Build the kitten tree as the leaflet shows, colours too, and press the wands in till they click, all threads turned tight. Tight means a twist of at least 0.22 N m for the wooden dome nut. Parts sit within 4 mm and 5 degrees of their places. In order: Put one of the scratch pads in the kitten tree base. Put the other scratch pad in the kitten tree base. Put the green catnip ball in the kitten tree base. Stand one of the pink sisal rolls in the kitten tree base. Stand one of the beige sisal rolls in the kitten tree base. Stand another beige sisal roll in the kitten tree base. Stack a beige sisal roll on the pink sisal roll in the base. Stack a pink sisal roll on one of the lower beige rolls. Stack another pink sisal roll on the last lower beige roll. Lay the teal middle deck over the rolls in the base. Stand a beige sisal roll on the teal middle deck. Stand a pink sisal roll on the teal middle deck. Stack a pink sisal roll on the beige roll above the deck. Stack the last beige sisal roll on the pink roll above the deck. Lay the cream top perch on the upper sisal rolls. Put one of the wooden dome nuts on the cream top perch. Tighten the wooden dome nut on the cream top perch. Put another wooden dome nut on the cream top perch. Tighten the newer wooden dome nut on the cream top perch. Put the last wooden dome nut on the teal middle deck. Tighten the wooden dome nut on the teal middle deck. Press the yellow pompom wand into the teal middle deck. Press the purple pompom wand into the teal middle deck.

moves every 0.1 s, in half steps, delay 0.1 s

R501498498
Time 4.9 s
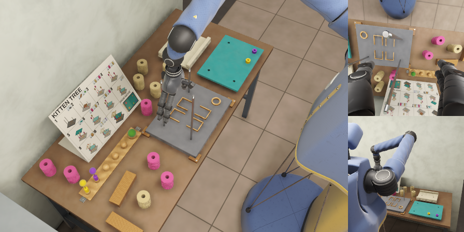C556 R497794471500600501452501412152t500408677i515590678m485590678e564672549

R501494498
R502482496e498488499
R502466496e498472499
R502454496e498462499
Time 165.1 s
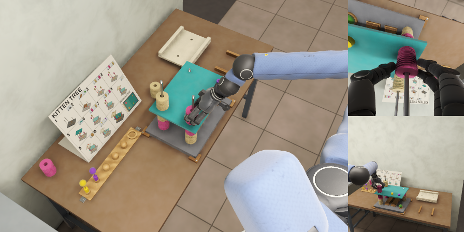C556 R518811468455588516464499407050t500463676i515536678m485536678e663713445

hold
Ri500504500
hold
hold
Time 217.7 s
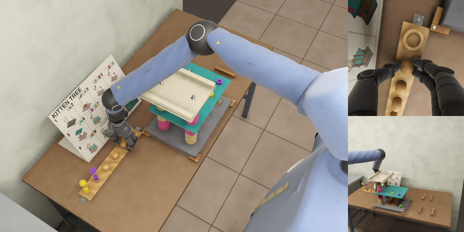C556 R437866464500600500593500463030t500474677i515526678m485526678e525714477

R501498498t500518493i500486496m500487496
Rt500520492i500484495m500484495
Rm500484495
Rt500516494i500488496m500485495
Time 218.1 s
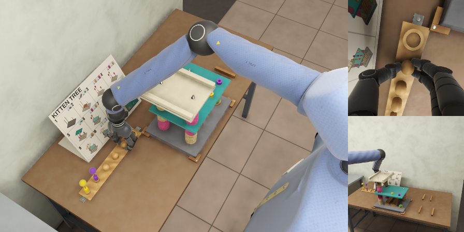C556 R438866464500600500593500463021t500479675i515521677m485523677e525714477

Rt500515494i500489496m500486495
Rt500514495m500487496
Rt500513495i500490497m500488496
R501494498
R501480498i500491497
R501458498t500512496
R499428502500490500500m500489497
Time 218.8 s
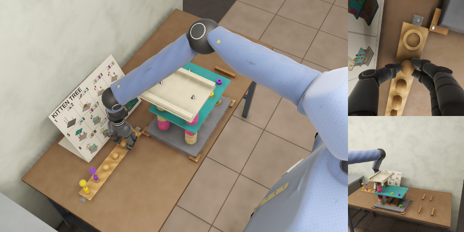C556 R438865464500600500593500463021t500479675i515521677m485523677e525713478

R501404507500480500500
R501392518500472500500e508416512
R503394528500468500500e516428514
R504396535501464498500t500511496e524448520
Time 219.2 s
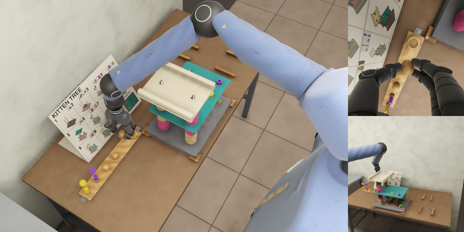C556 R438843467499600500598501479021t500479676i515521677m485523678e528698481

R506398540501462498500i500492498m500490497
R504400539500462500500
R508404535500462500500
R511402529501462498500
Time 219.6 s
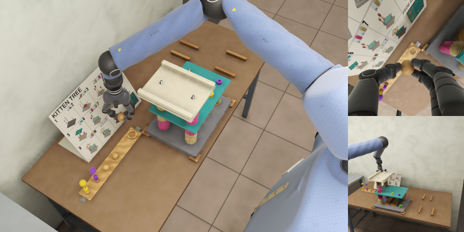C556 R439822476499600500600501507021t500478676i515521677m485523678e535683486

R514402528501462498500t500510496
R517406525499462497500i500493497m500491497e529452509
R522408523499464497500e534462513
R529410522500464500500t500510497e535448510
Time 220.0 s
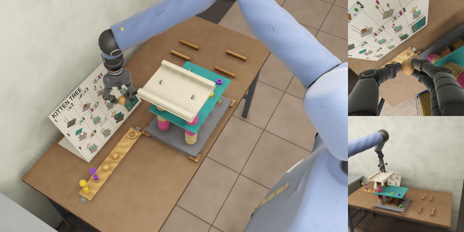C556 R442801482499600500593501536021t500478676i515521677m485523678e541668488

R536410517500462500500
R549410514501462498500t500511496i500491497m500489496
R559414511501464498500
R571424508501464498500e570456521
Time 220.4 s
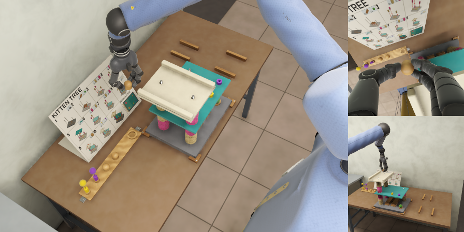C556 R451782487499600500579501561021t500478676i515521677m485523677e552653490

R583432505499464497500e583472531
R596444502499466497500e589474532
R599460499501468498500e587474527
R593486494501476498500e577488524
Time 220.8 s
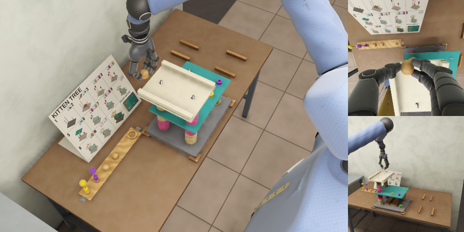C556 R471769488499600500560500580021t500478676i515521677m485523677e571644496

R577508491499486497500e559502520
R545520494e528514515
R515520496e505516509
R502516496498500499500e496512505
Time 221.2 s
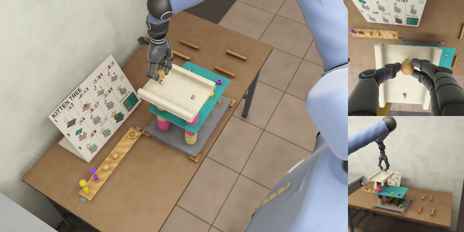C556 R484771487499600500552500585021t500478676i515521677m485523677e585642501

R502508496
R503502497
R503500497
hold
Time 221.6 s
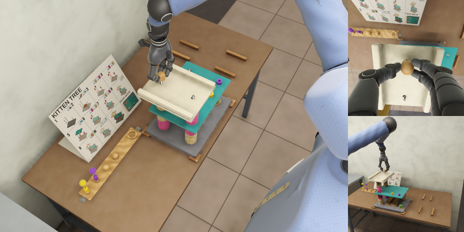C556 R485773488500600499552501585021t500478676i515521677m485523677e585643501

hold
hold
hold
R497504497501500498500
R495512498502500496500
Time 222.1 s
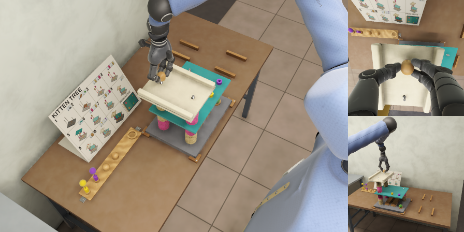C556 R485773488500600499552501585021t500478676i515521677m485523677e585643501

R495518498e483522503
R499518497503500499500e494534513
R502514496e500534515
R502510496e500532513
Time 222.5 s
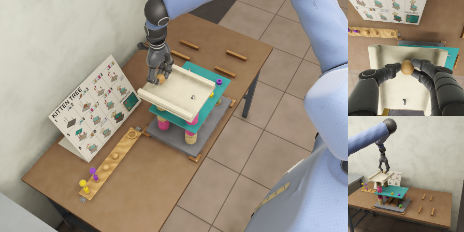C556 R484777488501600501552499585021t500478676i515521677m485522677e582647502

R502508496e498524508
R499504497t500512495e498512504
R497500497e499506502
hold
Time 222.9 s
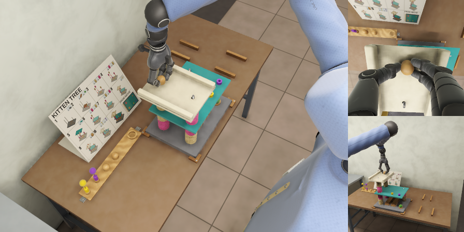C556 R484779488501600501552499585021t500478676i515521677m485523677e582651503

Rt500513495
hold
Ri500491497m500488496
hold
R497498497500506500500
R496498498500542500500
